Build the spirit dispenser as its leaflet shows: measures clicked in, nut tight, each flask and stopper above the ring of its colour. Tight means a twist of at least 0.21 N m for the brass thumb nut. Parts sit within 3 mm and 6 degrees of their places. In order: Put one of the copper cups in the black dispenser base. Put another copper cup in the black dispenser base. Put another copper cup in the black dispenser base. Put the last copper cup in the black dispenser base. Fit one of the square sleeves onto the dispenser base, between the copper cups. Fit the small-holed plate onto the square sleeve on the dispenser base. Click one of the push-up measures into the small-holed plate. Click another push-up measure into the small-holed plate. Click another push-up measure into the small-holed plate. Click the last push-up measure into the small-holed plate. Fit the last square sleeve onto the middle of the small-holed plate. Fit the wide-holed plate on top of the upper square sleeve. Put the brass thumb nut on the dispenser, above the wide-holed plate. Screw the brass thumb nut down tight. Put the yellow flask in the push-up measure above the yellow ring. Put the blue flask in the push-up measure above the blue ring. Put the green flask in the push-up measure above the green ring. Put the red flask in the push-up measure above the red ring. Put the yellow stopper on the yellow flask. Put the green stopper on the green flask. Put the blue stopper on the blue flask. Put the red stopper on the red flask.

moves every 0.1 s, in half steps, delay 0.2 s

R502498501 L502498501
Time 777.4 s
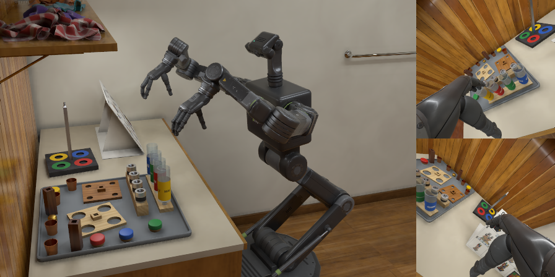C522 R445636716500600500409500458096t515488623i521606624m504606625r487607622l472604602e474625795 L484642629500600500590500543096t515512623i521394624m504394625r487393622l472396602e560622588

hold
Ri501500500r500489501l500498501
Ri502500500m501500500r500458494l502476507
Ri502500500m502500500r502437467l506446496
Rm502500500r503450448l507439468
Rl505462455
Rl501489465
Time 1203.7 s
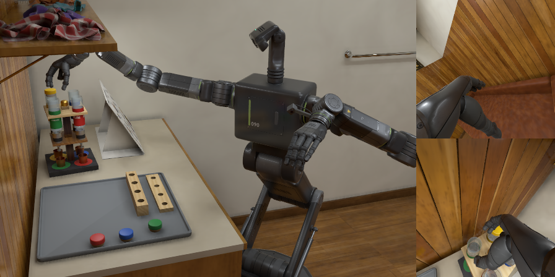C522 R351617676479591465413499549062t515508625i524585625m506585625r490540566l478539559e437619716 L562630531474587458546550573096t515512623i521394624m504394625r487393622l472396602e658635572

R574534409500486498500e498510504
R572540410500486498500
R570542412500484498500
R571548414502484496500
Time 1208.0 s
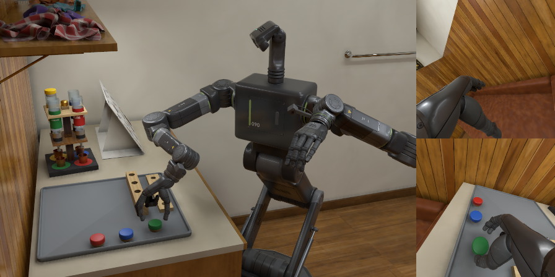C522 R457696564501594466400500496056t515512625i524583625m506583625r490540565l478539559e451650654 L562631530473587458546550574096t515512623i521394624m504394625r487393622l472396602e658635572

R500518502i500501500m500501500
R500508502
hold
hold
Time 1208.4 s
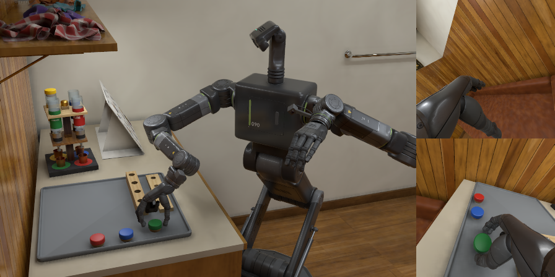C522 R457701564501594466400500496057t515511625i524583625m506583625r490540566l478539559e451653654 L562631530473587458546549574096t515512623i521394624m504394625r487393622l472396602e658635572

hold
Rt500505500i500495500m500495500
hold
Ri500495500m500495500
Rt500504500i500495500m500495500
Rt500504500i500495500m500495500
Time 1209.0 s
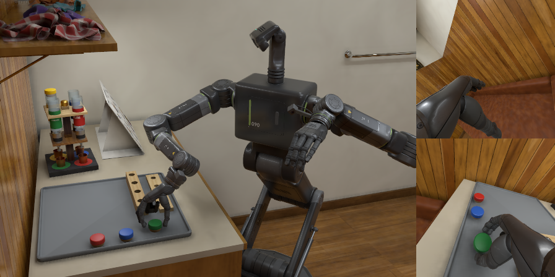C522 R457701564501594466400500496051t515514625i524579626m506580625r490540566l478539559e451653655 L562631530473587458546550573096t515512623i521394624m504394625r487393622l472396602e658635572

Rt500504500i500495500m500495500
Rt500504500i500495500m500495500
Rt500499500i500499500m500498500
Rt500508498i499496499m500498499r500500499
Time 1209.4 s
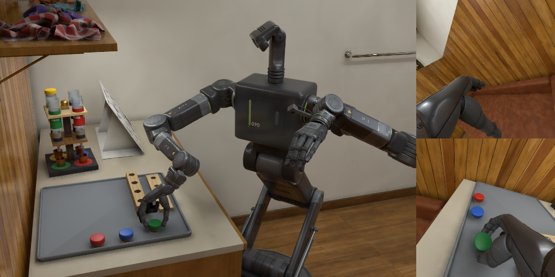C522 R457701564501594466400500496042t515517625i524574626m506574625r490540566l478539559e451653655 L562631530473587458546550574096t515512623i521394624m504394625r487393622l472396602e658635572

Rt501517496i499493498m500494498r500500497l501500498
Rt502524495i499490498m500491497
Rt502521496i499489498r500500497l501501497
Rt502521496i499488498m500489497r500500497
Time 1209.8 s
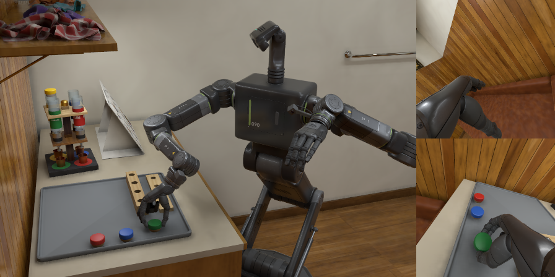C522 R457701564501594466400500496039t515519624i524573625m506573625r490540565l479539558e451653655 L562631530473587458546550574096t515512623i521394624m504394625r487393622l472396602e658635572

Rr500500497l501500498
Rt502521495r500500497l500500498
hold
Rt502522495r500500497l500500498
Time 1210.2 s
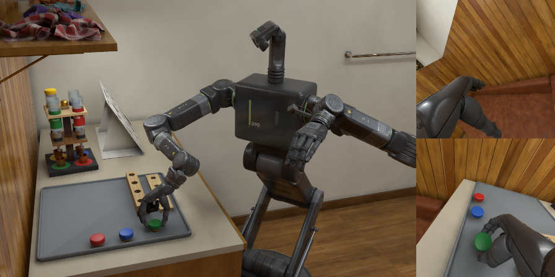C522 R457701564501594466400500496038t515519624i524572626m506572625r490540561l479540555e451653655 L562631530473587458546550573096t515512623i521394624m504394625r487393622l472396602e658635572

R499494504
R498472504r500501498l500501498e492482501
R491448511e485472506
R472434533498502500500e472468527
R450436558500504500500r499501499l500501499e461470554
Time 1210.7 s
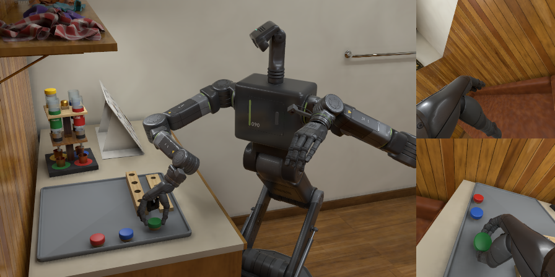C522 R457697565501594466400500496038t515519624i524572626m506572625r490541558l478541552e450650655 L562631530473587458546549574096t515512623i521394624m504394625r487393622l472396602e658635572

R434440574500504500500e455468571
R430444576500504500500e458470577
R430444576500504500500r500501499e464470578
R430444574500504500500e470472577
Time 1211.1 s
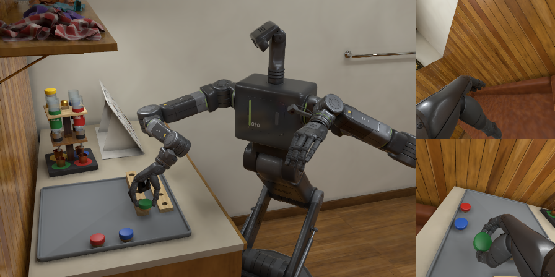C522 R447686575500594466400499498038t515519624i524572626m506572625r490542557l478542551e444646664 L562631531473587458546550573096t515512623i521394624m504394625r487393622l472396602e658635572

R430442572500504500500e474470577
R431442570500504500500
R429438570502504500500
R429438570502504500500
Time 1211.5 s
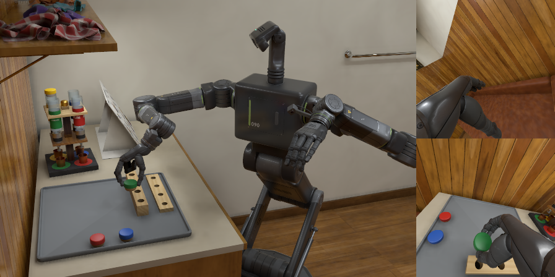C522 R433675590499594465400499501038t515519624i524572626m506572625r490542556l478542551e437640680 L562631531473587458546549574096t515512623i521394624m504394625r487393622l472396602e658635572

R429436568500504500500
R429434566500504500500
R429432566e498470560
R429432564e501470555
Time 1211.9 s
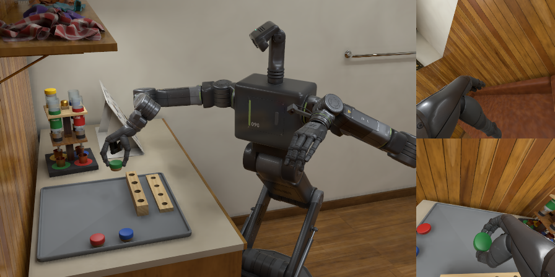C522 R418663603498594466400499503038t515519624i524572626m506572625r490542556l478542551e435635694 L562631531473587458546550573096t515512623i521394624m504394625r487393622l472396602e658635572

R428432561500502502500
R430432562500504502500
R430434562
R430432562
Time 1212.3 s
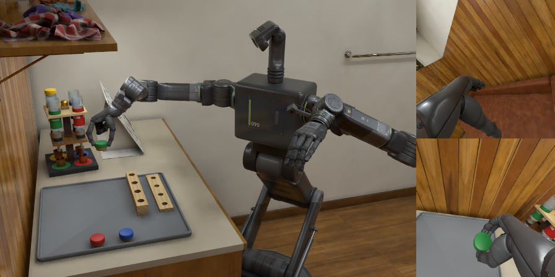C522 R404650616497594466400499505038t515519624i524572626m506572625r490542556l478542551e435629705 L562630531473587458546550573096t515512623i521394624m504394625r487393622l472396602e658635572

R427436563500502500500
R429438566
R427440567
R427444569500502502500
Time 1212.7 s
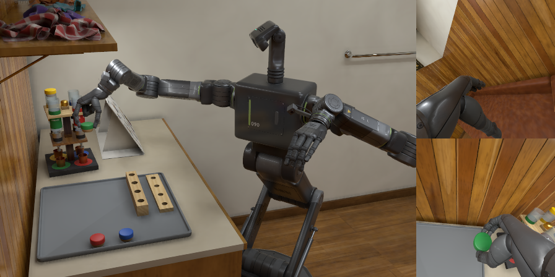C522 R389637628497594466400499506038t515519624i524572626m506572625r490542556l478542551e436626711 L562631531473587458546550573096t515512623i521394624m504394625r487393622l472396602e658635572

R426448573
R426454573e501482508
R426458577500502500500e499480504
R428464578e502480496
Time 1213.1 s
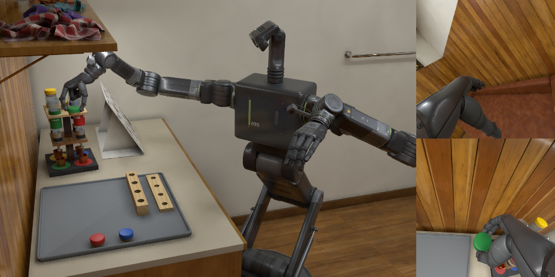C522 R374626643496594466400499507038t515519624i524572626m506572625r490542556l478542551e436624714 L562631531473587458546550573096t515512623i521394624m504394625r487393622l472396602e658635572

R427470580e501480492
R427474583500502502500
R429482584
R436488577
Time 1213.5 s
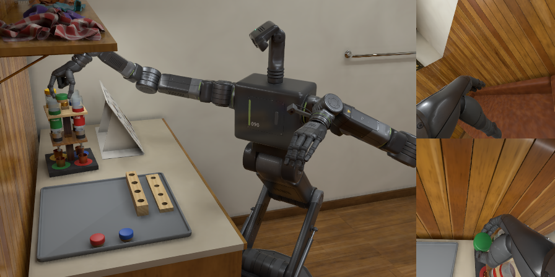C522 R359620659497594466400500507038t515519624i524572626m506572625r490542556l478542551e436620713 L562630531473587458546550573096t515512623i521394624m504394625r487393622l472396602e658635572

R452496558
R469500540
R485502520
hold
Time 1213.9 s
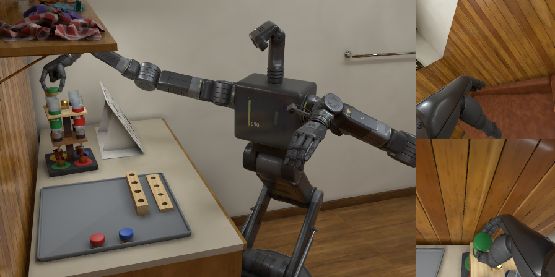C522 R347619673497594466400500508038t515519624i524572626m506572625r490542556l478542551e436615710 L562630531473587458546550573096t515512623i521394624m504394625r487393622l472396602e658635572

R502498498t503522495i498488497
hold
hold
hold
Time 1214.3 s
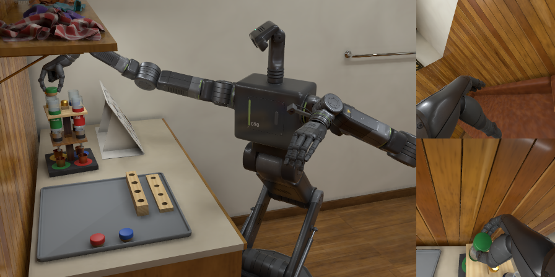C522 R345619674496594466400499508038t516519624i524572625m506572625r490542556l478542551e436614709 L562630531473587458546550573096t515512623i521394624m504394625r487393622l472396602e658635572

hold
hold
R506496497
hold
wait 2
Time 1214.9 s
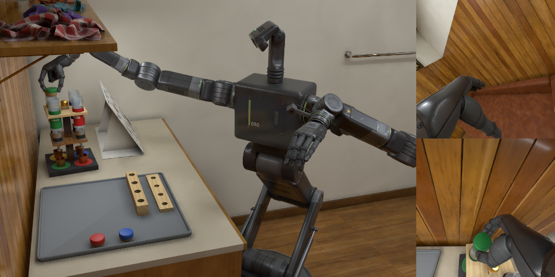C522 R346619674496594466400499508038t516519624i524572625m506572625r490542556l478542551e436614709 L562630531473587458546550573096t515512623i521394624m504394625r487393622l472396602e658635572

R504502501502500500500
R504508501504500499500
R504514501504500499500
R504514501
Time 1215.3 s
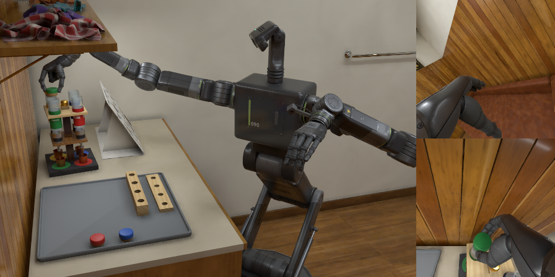C522 R346620674496594467400499508038t516519624i524572625m506572625r490542556l478542551e436615710 L562630531473587458546550573096t515512623i521394624m504394625r487393622l472396602e658635572

R504514501502500500500
R502512500
R502514498
R502512498
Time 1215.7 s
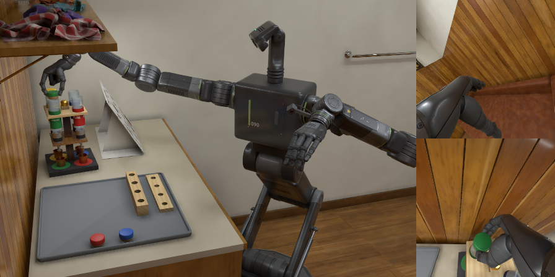C522 R346623674497595469400499508038t516519624i524572625m506572625r490542556l478542551e436617711 L562630531473587458546550573096t515512623i521394624m504394625r487393622l472396602e658635572

R502516500t500522495m500491497
R500518502
R498518502t498521495
hold
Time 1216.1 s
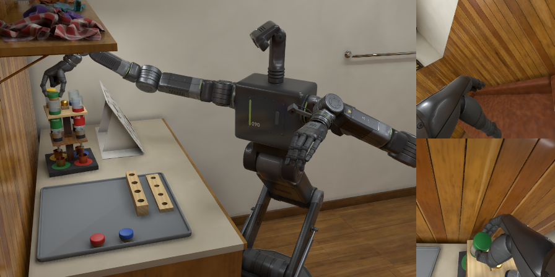C522 R347625674496595469400499508038t518520624i524573625m506572625r490542556l478542551e436618712 L562630531473587458546550573096t515512623i521394624m504394625r487393622l472396602e658635572

Rt499518497i499488498m500492498r500501499
Rt500516497i499490498m500493498
Rt501518496i499489498
Ri499491498
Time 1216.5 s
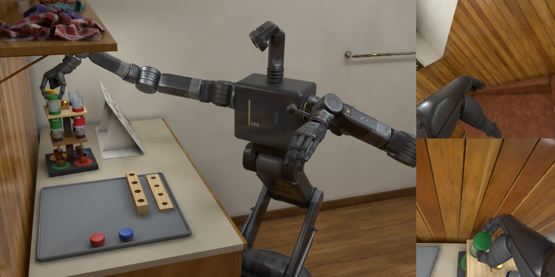C522 R346627674496595469400499508038t515519624i524573625m506572625r490543556l478542551e436619713 L562630531474587458546550573096t515512623i521394624m504394625r487393622l472396602e658635572

Rt501508499i499496499m500497499
R500500500500498500500t500499500i500501500m500501500
R502498500i500501500
R502496498t500498500i500502500m500502500
Rt500498500i500502500m500502500
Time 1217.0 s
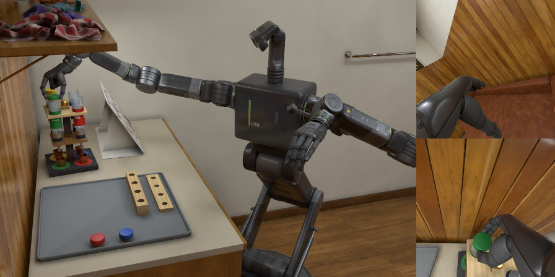C522 R346627674496595469400499508040t514518625i524573625m507572625r490543556l478542551e436619713 L562630531473587458546550573096t515512623i521394624m504394625r487393622l472396602e658635572

R502494498t500496500i500504500m500505500r500500501
Rt500492500i500509500m500510501r500499502l500500503
Ri499509500r500498506l501498505
Rt501496500m500506500r500499504l500499503
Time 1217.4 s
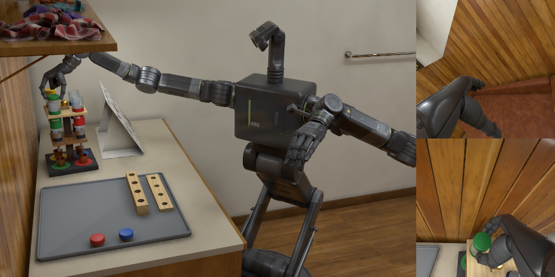C522 R346627674497595469400499508046t514515625i524576625m507575625r490543556l478542551e436619713 L562630531473587458546550573096t515512623i521394624m504394625r487393622l472396602e658635572

Rr500499506l501498505
Rr500499505
R504486497
R505464491l500500502
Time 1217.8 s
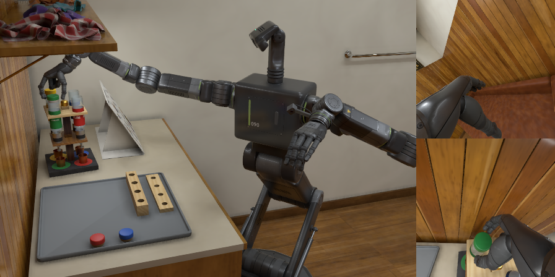C522 R346627674497595469400499507061t515509625i523585625m507584625r490541563l479540557e436619713 L562630531473587458546550573096t515512623i521394624m504394625r487393622l472396602e658635572

R514450471500498500500r500500501
R526460435500496500500
R538482406500494500500
R546502391500492500500e496506481
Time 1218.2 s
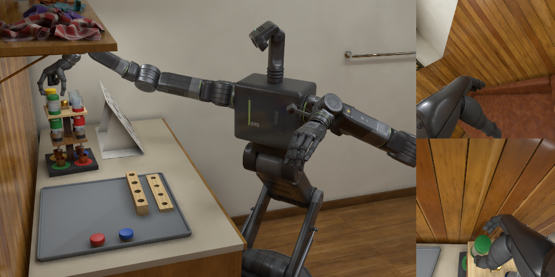C522 R347621672497595469400499507061t515509625i523585625m507585625r490540565l479539559e436616709 L562630531473587458546550573096t515512623i521394624m504394625r487393622l472396602e658635572

R552514392498492500500
R556522396498492500500
R559530403
R562536405498494500500
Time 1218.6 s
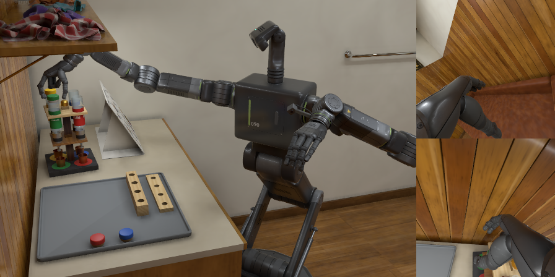C522 R355621652498595469400499502061t515509625i523585625m507585625r490540566l479539560e436617705 L562630531473587458546550573096t515512623i521394624m504394625r487393622l472396602e658635572

R564544409498494500500
R565548416498494498500
R569552420500496498500
R570556424500496500500e499518492
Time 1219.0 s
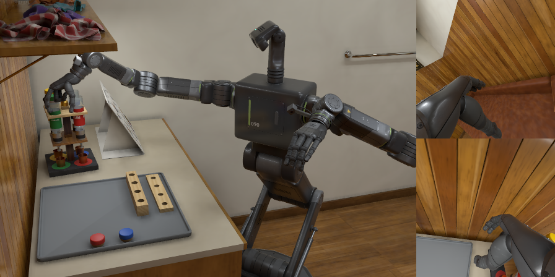C522 R367628632499595468400499498061t515509625i523585625m507585625r490540566l479539560e435622703 L562631531474587458546549573096t515512623i521394624m504394625r487393622l472396602e658635572

R572560424500494500500
R572560428
R572562428498496500500
R571564430498496500500
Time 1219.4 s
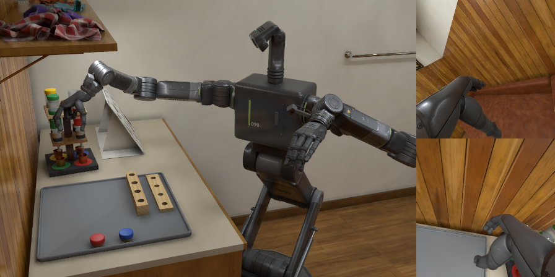C522 R382642615501595468400499495061t515509625i523585625m507585625r490540566l479539560e434628699 L562631531473587458546549573096t515512623i521394624m504394625r487393622l472396602e658635572

R571564430
R571562432500496500500
R569562430500494500500e506522456
R570562428e507518446
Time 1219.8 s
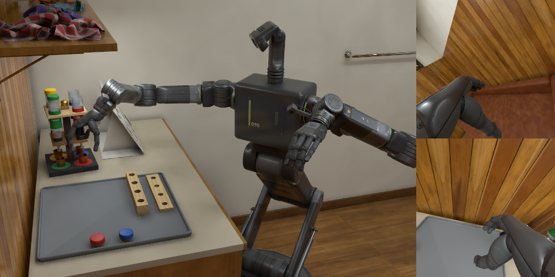C522 R395653602502594467400499493061t515509625i523585625m507585625r490540566l479539560e435632694 L562631531473587458546550573096t515512623i521394624m504394625r487393622l472396602e658635572

R570560426500496500500
R570560424500496500500
R566556422498496500500
R564554421498496500500
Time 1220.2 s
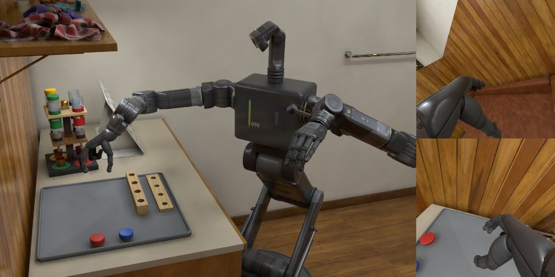C522 R409666587503594467401499490061t515509625i523585625m507585625r490540566l479539560e436636684 L562631531474587458546549574096t515512623i521394624m504394625r487393622l472396602e658635572

R565554419498496500500
R563552417498496500500e534520422
R561554415500494500500
R555548418
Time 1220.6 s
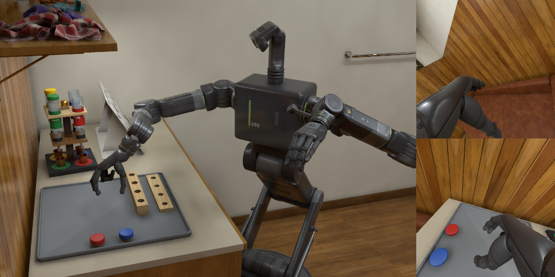C522 R422678571504594467401499487061t515509625i523585625m507585625r490540566l479539560e441642669 L562631531473587458546549573096t515512623i521394624m504394625r487393622l472396602e658635572

R549544428498496500500
R535534446498496500500
R520522468
R508512487
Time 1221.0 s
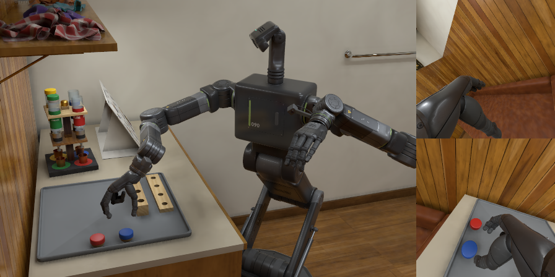C522 R433688554505594467401500484061t515509625i523585625m507585625r490540566l479539560e450646654 L562631530473587458546549574096t515512623i521394624m504394625r487393622l472396602e658635572

R502504498
hold
hold
R500498502
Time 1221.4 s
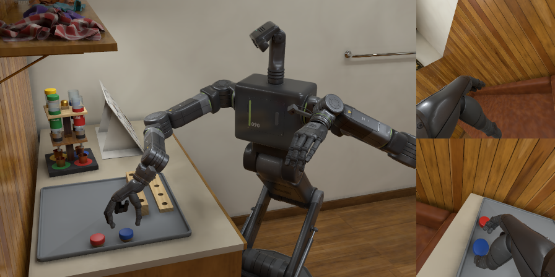C522 R436692549506594467402500483061t515509625i523585625m507585625r490540566l479539560e453648650 L562631530473587458546550573096t515512623i521394624m504394625r487393622l472396602e658635572

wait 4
R497498506
hold
hold
hold
R498512504i500499500
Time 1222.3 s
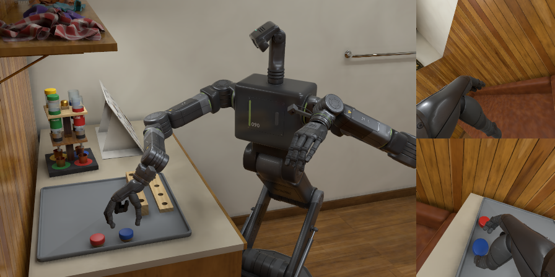C522 R436692550506594467402500483061t515509625i523585625m507585625r490540566l479539560e453648650 L562631530473587458546549574096t515512623i521394624m504394625r487393622l472396602e658635572

R497526506t500506500i500497500m500497500r500500499l500500499
R499536506t500502500i500498500m500499500r500500501l501500500
R499532504t500507500i500496500m500496500r500500499l500500499e504510502
R500526502t500498500i500501500m500501500r500500501l500500501e504506501
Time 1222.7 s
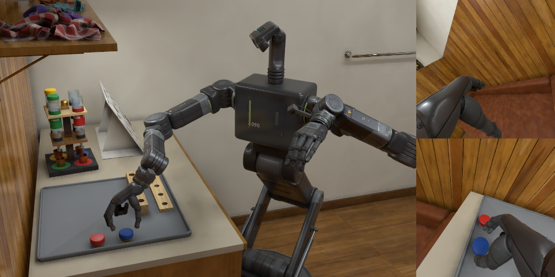C522 R436696550506594467402500482057t515511625i523583625m507583625r490540565l478539559e453649650 L562631530473587458546550574096t515512623i521394624m504394625r487393622l472396602e658635572

R500518502i500501500m500501500
R500512502
hold
hold
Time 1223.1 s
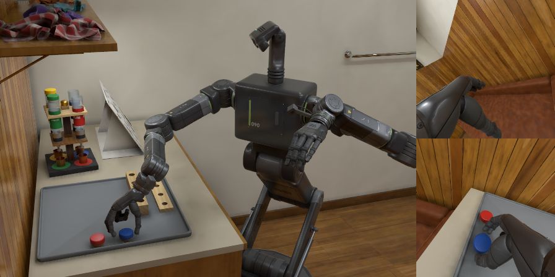C522 R436701550506594467402500482057t515511625i523583625m507583625r490540566l478539560e454651650 L562631530473587458546550573096t515512623i521394624m504394625r487393622l472396602e658635572

Rl500500499
hold
Rt500505500i500495500m500495500
hold
Ri500495500m500495500
Rt500504500i500495500m500495500
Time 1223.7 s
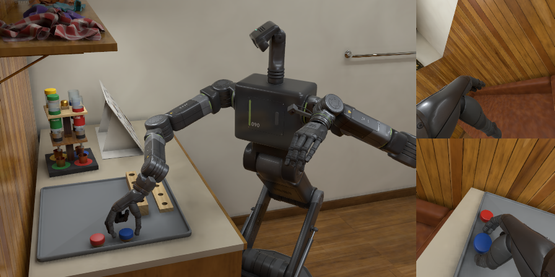C522 R436701550506594467402500482053t515512625i523581625m507581625r490540566l478539559e454652650 L562631530473587458546550574096t515512623i521394624m504394625r487393622l472396602e658635572

Rt500504500i500495500m500495500
Rt500504500i500495500m500495500
Rt500504500i500495500m500495500
Rt500499500i501500500m500495500
